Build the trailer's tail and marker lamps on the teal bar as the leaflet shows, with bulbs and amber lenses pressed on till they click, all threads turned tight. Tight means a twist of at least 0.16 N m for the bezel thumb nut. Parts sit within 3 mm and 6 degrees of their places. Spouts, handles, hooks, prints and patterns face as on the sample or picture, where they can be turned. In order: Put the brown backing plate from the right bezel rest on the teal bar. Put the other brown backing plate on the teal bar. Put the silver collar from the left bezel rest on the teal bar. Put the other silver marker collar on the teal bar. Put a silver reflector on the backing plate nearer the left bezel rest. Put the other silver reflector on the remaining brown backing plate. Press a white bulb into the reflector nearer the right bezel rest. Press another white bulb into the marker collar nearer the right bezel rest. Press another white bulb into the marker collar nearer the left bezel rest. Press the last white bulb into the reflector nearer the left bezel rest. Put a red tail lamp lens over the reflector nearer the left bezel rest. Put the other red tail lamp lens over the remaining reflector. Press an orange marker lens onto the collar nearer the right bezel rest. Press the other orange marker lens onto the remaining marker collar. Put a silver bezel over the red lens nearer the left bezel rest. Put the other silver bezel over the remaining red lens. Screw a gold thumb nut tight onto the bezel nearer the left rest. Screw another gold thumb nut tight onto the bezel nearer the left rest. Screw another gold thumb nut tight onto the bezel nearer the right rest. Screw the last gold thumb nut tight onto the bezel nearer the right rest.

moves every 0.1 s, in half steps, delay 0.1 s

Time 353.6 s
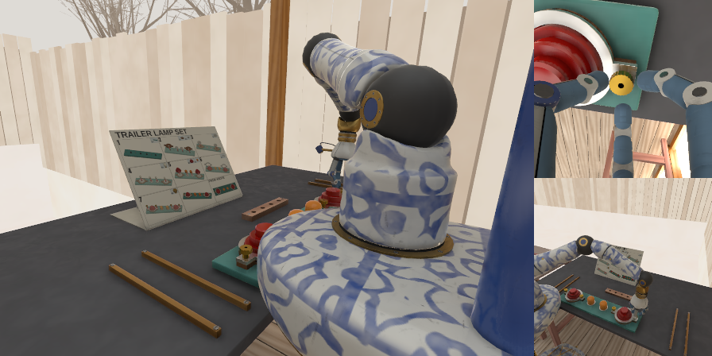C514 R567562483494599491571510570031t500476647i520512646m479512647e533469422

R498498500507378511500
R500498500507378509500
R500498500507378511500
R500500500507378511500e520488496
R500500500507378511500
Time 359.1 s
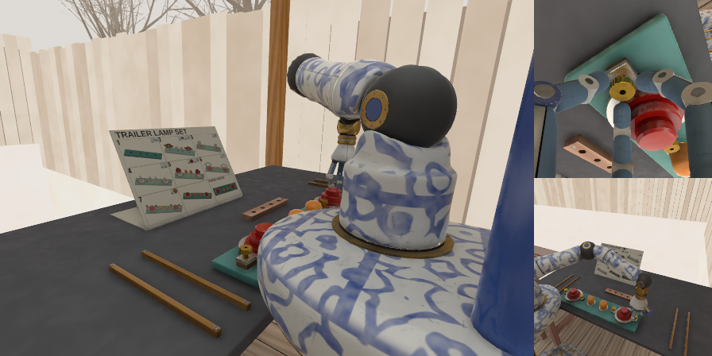C514 R566563483494599491495491401030t500477647i520512646m479511647e524480424

R502488502507382509500i501500500e508482499
R500496500507378509500e506482497
R500500500507378511500
R500498500507378511500
R500498500507378511500
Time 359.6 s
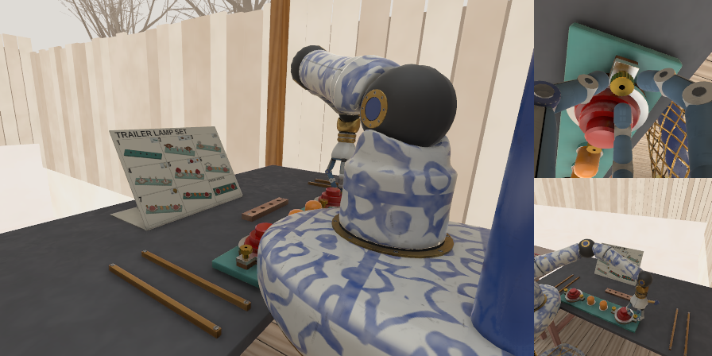C514 R566562483494599491585500447031t500477647i521512647m479511647e527475423

R500500500507378511500e512484497
R500500500507378511500
R500500500507378511500
R500498500507378511500
R500498500507378511500
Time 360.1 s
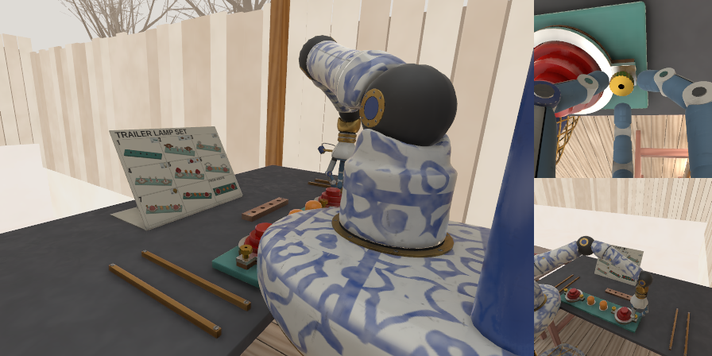C514 R566562483494599491584510553031t500477647i521512647m479511647e531470423

R500500500507378511500e517486496
R500498500507378511500
R500500500507378509500
R500498500507378511500
R500498500507380511500
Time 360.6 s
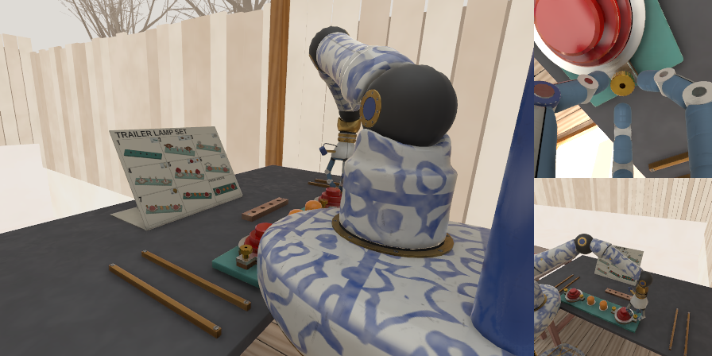C514 R566562483494599492489508599031t500477647i521512647m479511647e537466422

R500500500507380511500e520488496
R500500500507378509500
R500500500507378509500
R500498500507378511500
R500500500507378511500
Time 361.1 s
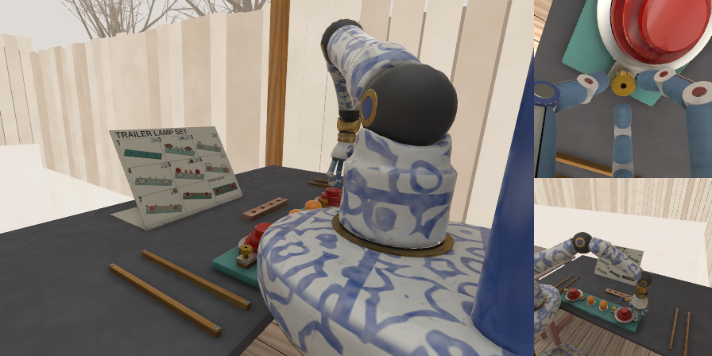C514 R566562483494599491406498534031t500477647i521512647m479511647e544462421

R498506498507378511500
R498510498507378511500t500503500i497499500m504498499e522498498
R500514498507378511500t500508500i493496500m506497499
R500514500507388509500t500505500
R500508500505428507500t500505500m504498500
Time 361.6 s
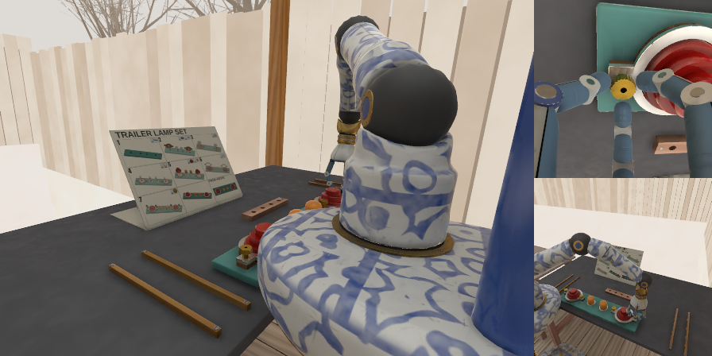C514 R566564482494599490428489431022t500482647i517510647m483510646e551462420

R498502500504472502500t500502499i498499499m502499499
Rt500506497i493495496m508496496
Rt500510495i487492493m512494493
R500502498498508500500t500514494i483490490m516491491
R500502498496548498500t500520489i475485482m524487484
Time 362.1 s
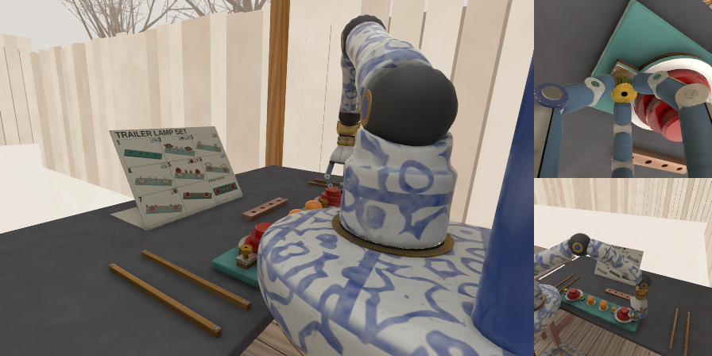C514 R566565483494599491445490417019t500483646i515509647m485508646e552462420

R500502498495590493500t500522487i472484480m527486482
R500500498493610491500
R500500498493614491500
R500500498493614491500t500521488e467510505
R500500498491614489500
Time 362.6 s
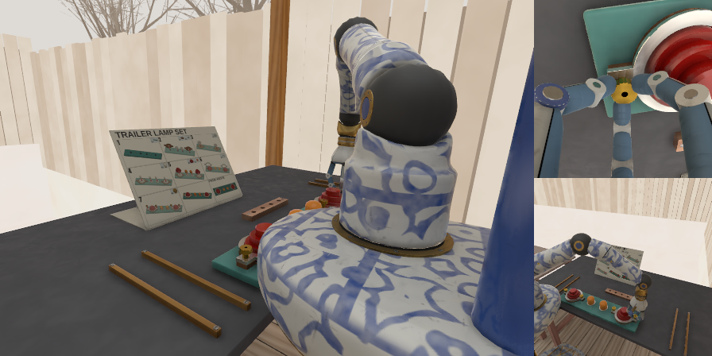C514 R566565483494599492401493487017t500485645i515509646m485507645e546463421

R498500500491614489500
R498500500493614491500
R500500500493614491500
R500500500493614491500i472484480m526488484
R500500500493614489500e471516505
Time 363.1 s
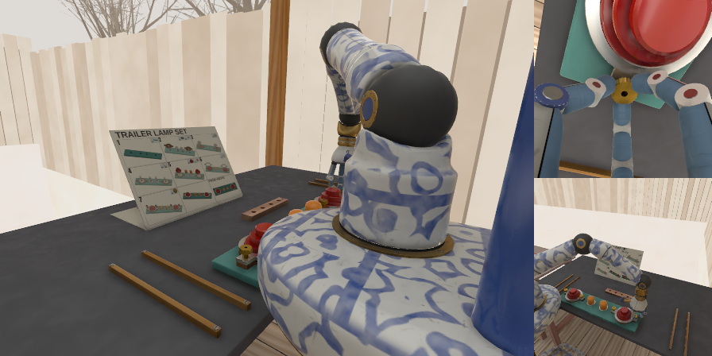C514 R566565482494599492439503579017t500484646i516508646m486507644e539466422

R500500500493614489500
R500502500493614491500
R500502500493614491500t500522487m524489485
R500502500493614491500e476520504
R500502500493614491500
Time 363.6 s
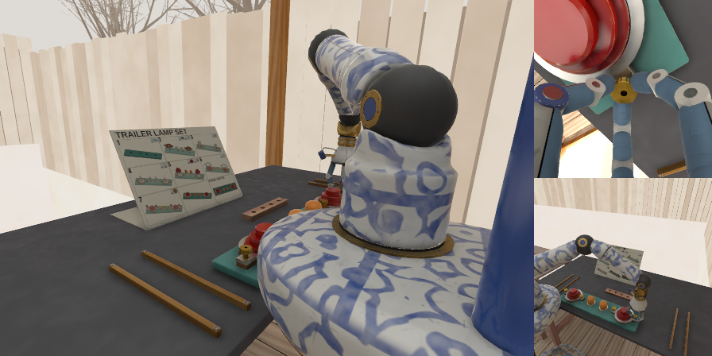C514 R566565482494599492537510592017t500483646i516507646m487507644e533470423

R500500502493614491500
R500502502491614489500
R502502500491616489500t500523486i471489481
R502502500493616491500t500523487i470493482m522484484e481524504
R502502500493614491500i469495482m521481484
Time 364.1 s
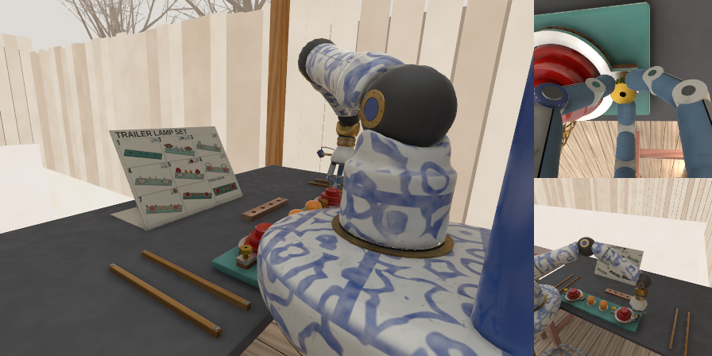C514 R566565482494599491599507513017t500484646i517502645m489512645e528475423

R504502500493610489500
R504502500495588491500i468496482m520479483
R504502498497562494500
R504502498496550496500i469497482m521477482
R504502498496548496500
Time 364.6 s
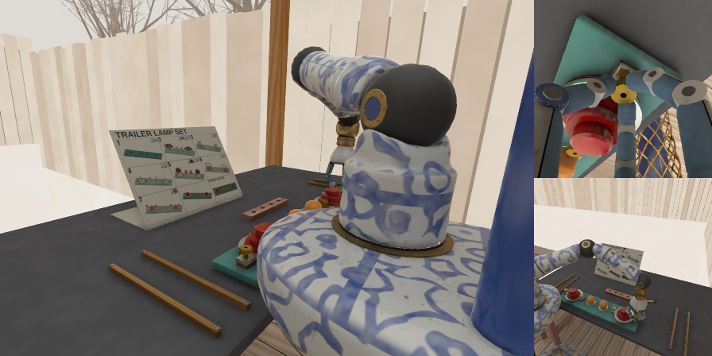C514 R566565483495600492579499439016t500485645i516503645m488512645e525478424

R502502498496546496500t501521488i468498482m521477482
R502502498496546496500
R502502496496546496500e494512501
R502502496496546498500t501521488i468498482m521476481
R502502496498536498500
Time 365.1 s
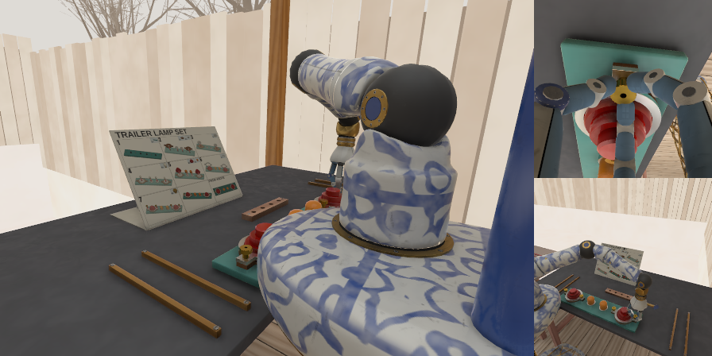C514 R566565483495599491547495412016t500485645i515504645m486511646e524480424

R502502496498524498500t501521488i468499483m521475481
R502502496498516498500
R500500500500500500500t501521488i468500483
hold
Rt501521488m522474480
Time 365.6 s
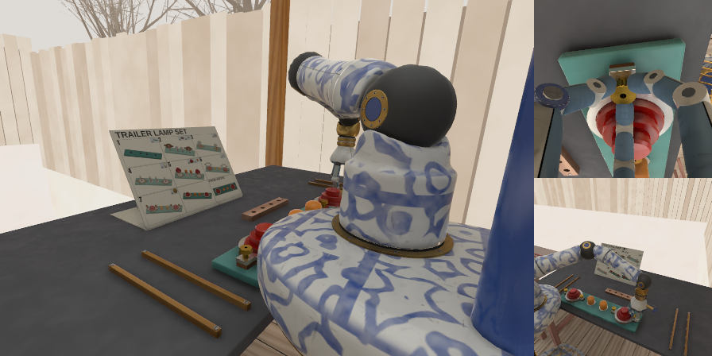C514 R566565483494600492535494406016t500485645i514506645m485511646e524480424

hold
hold
Rt501518490i471496484m523478481
Rt500509496i488497495m511490494
Rt500499500i500500501m500500501
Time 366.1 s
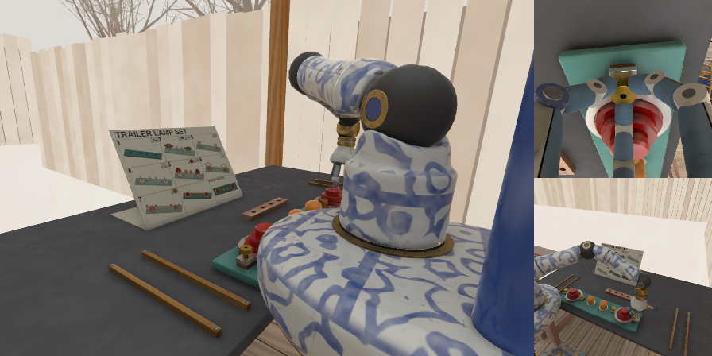C514 R566565483494600492535494407016t500485645i514506645m485510646e524480424

Ri500501500m499500500
Rt500499500i500502500m498500500
Rt500499499i501502499m498500499
Rt500497499i502503499m496501499
Rt500493500i504506500m495501500
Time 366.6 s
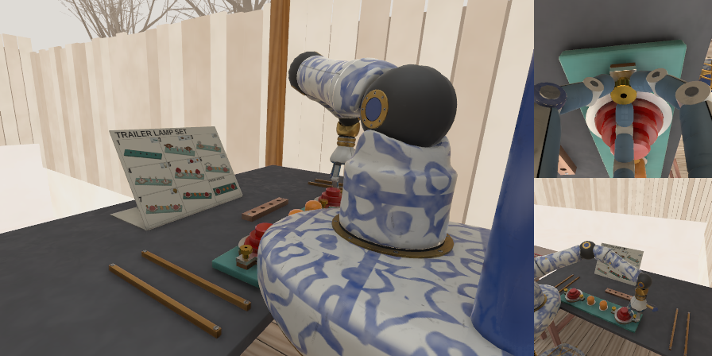C514 R566565483494600492535494407023t500482645i518507645m482512646e524480424

Rt500494501i504506501
Ri503504501
Rm496501501
Rm495502501
hold
Rm495502501
hold
Rt500498501i502501501m493503502
R498486498t500492501i507504501m487507502
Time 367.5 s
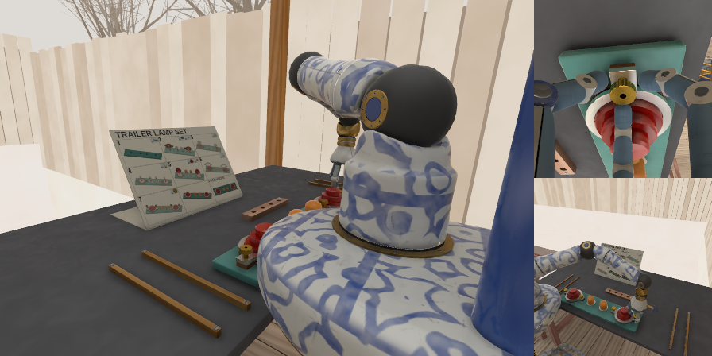C514 R566565483494599492535494407032t500476646i521512646m480512646e524480424

R498468498502500498500t500487500i511506500m480511501
R498440498t500484500i514508500m475514499
R500412496504500496500t500484500i515508500m475515498
R500398480506500497500m488507499e473438469
R498398456507498495500m501500500
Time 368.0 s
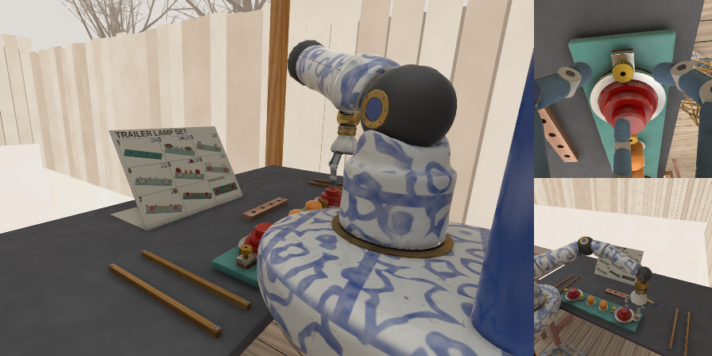C514 R566550482496600495535496406079t500455647i538522647m453526646e521469419

R495412433507500495500m507497501
R496428419505500494500
R495450427502500496500
R497466445
R499482470
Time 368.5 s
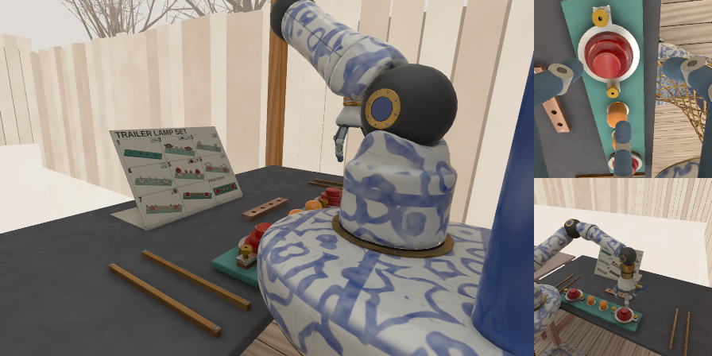C514 R565532465499600501535501406080t500452647i542523647m458524647e511452405

hold
R500500498
hold
R500500500500500500500
hold
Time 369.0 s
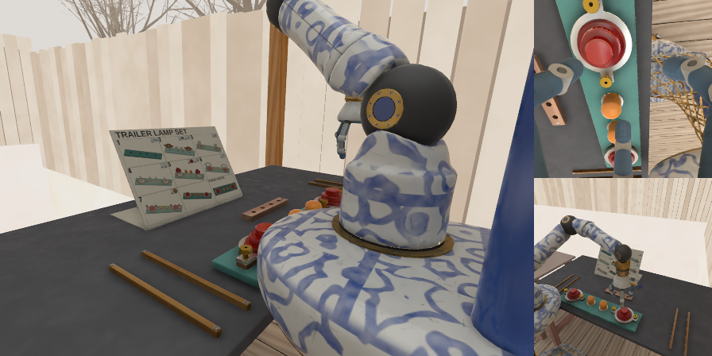C514 R565530463500600500535500406080t500452647i542523647m458524647e510451404

hold
hold
hold
hold
hold
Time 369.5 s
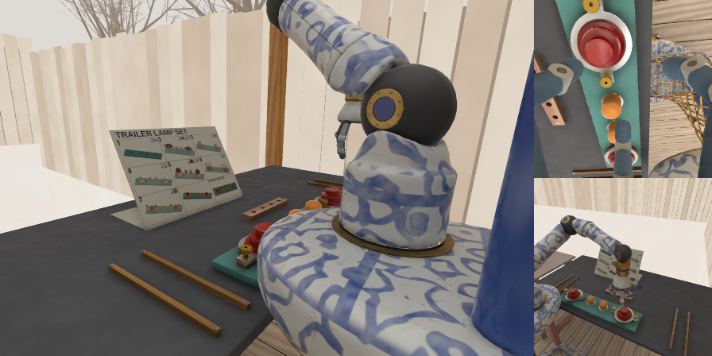C514 R565530463500600500535500406080t500452647i542523647m458524647e510451404

hold
hold
hold
hold
hold
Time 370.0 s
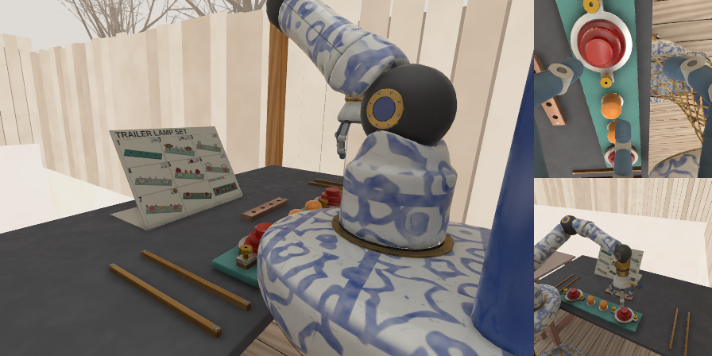C514 R565530463500600500535500406080t500452647i542523647m458524647e510451404

done
